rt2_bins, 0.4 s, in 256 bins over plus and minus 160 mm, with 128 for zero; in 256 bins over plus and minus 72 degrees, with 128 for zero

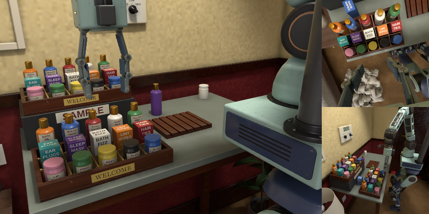R 248 368 1043, 1 -1 -100, -1 -100 1, 70. Base. Camera -311 536 1192, 83 -45 -33, -48 -88 -2

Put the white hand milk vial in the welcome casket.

1 128 128 128 128 128 128 126 128 128 128
